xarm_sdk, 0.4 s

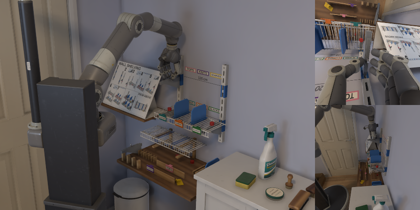R 767 -198 522, 22 9 -97, 47 86 19, 15, tips 0 -20 175, 30 18 178, 0 18 178, -30 17 178. Base. Camera -1366 -697 1131, 91 25 -34, 26 -97 0
arm.set_servo_cartesian([766.8, -198.0, 521.5, 168.8, 8.6, 149.8])
arm.set_gripper_position(82)
arm.move_thumb(0.0, -20.1, 175.3)
arm.move_index(30.3, 18.2, 177.5)
arm.move_middle(0.0, 17.8, 177.6)
arm.move_ring(-30.3, 17.2, 177.9)
base.move(0.0, 0.0, 0.0)

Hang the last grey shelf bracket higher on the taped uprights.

arm.set_servo_cartesian([706.4, -164.2, 547.3, 168.4, 7.3, 150.2])
arm.set_gripper_position(103)
arm.move_thumb(0.0, -22.2, 175.3)
arm.move_index(30.3, 18.3, 177.5)
arm.move_middle(0.0, 19.9, 177.6)
arm.move_ring(-30.3, 20.2, 177.9)
